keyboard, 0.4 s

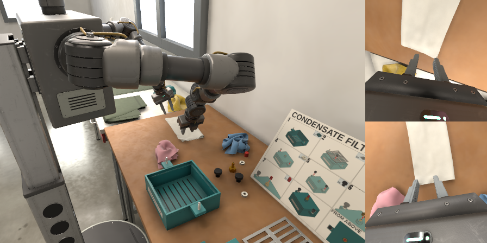R 21 575 952, -14 87 48, 92 -7 38, 37. L -82 578 1177, 27 95 12, -87 30 -39, 37. Base. Camera 1454, 0 48 88, 100 0 0

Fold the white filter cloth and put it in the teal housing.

R> d16 r34 s5 k11 e5 j1 L> d3 r19 w9 k5 j10
